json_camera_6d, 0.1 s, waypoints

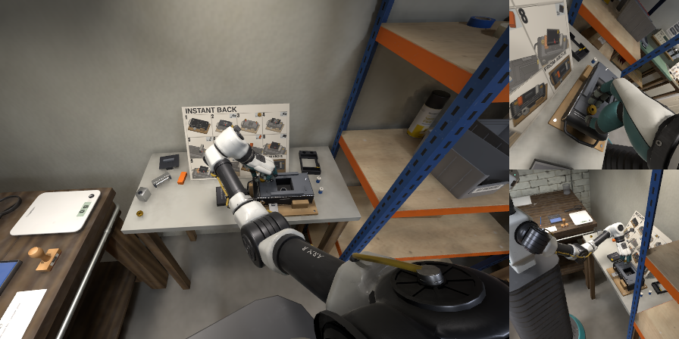R 30 34 797, -1 70 72, 99 -7 7, 23, tips 15 27 124, 24 65 125, 5 65 125, -10 43 56, -22 42 51. Base. Head -26 46. Camera 1537, 0 -69 -72
{"arm": {"position": [0.030, 0.034, 0.797], "rotation": [-0.101, -0.715, 0.692, 0.995, -0.069, 0.074], "gripper": 0.023, "thumb": [0.015, 0.027, 0.124], "index": [0.024, 0.065, 0.125], "middle": [0.005, 0.065, 0.125], "ring": [-0.010, 0.043, 0.056], "little": [-0.022, 0.042, 0.051]}, "base": [0.000, 0.000, 0.000], "head": [-0.450, 0.798]}

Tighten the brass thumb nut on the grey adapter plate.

{"arm": {"position": [0.031, 0.033, 0.796], "rotation": [-0.836, -0.398, 0.379, 0.549, -0.600, 0.581], "gripper": 0.025, "thumb": [0.015, 0.027, 0.124], "index": [0.024, 0.067, 0.125], "middle": [0.005, 0.066, 0.125], "ring": [-0.010, 0.041, 0.064], "little": [-0.021, 0.039, 0.056]}, "base": [0.000, 0.000, -0.001], "head": [-0.444, 0.798]}
